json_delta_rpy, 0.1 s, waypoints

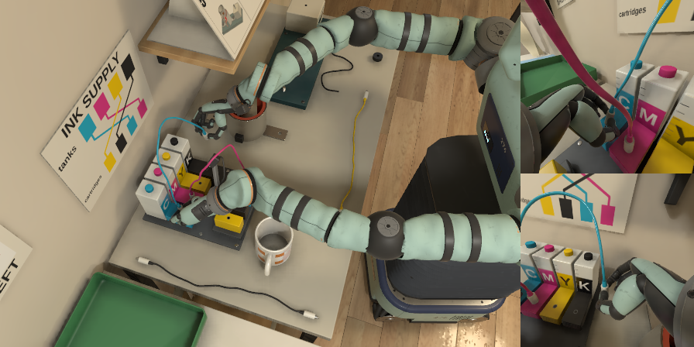R 792 -67 901, 28 53 -80, 88 -47 0, 2, tips 14 29 91, 15 50 92, 6 37 56. L 842 105 851, 49 -41 -77, -65 -76 -1, 3, tips 15 -27 91, 15 -48 92, 6 -37 57. Base. Camera 652 519 1739, 1 -50 -87, -100 -1 0

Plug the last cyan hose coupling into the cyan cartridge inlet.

{"right": {"position": {"x": 0.3, "y": 0.3, "z": -0.3}, "rotation": {"roll": -0.4, "pitch": 0.3, "yaw": -0.7}, "grip": 0.00, "thumb": {"thumb_x": 0.2, "thumb_y": 3.0, "thumb_z": -1.3}, "index": {"index_x": 0.4, "index_y": -2.5, "index_z": -1.1}, "middle": {"middle_x": 0.0, "middle_y": -0.1, "middle_z": -0.5}}, "left": {"position": {"x": -1.1, "y": 1.5, "z": -1.2}, "rotation": {"roll": 0.0, "pitch": 0.5, "yaw": -0.8}, "grip": 0.00, "thumb": {"thumb_x": 0.3, "thumb_y": -2.9, "thumb_z": -1.3}, "index": {"index_x": 0.5, "index_y": 2.9, "index_z": -1.3}, "middle": {"middle_x": 0.0, "middle_y": 0.0, "middle_z": -0.7}}, "base": {"forward": 0.2, "left": 0.1, "turn_left": 0.0}}
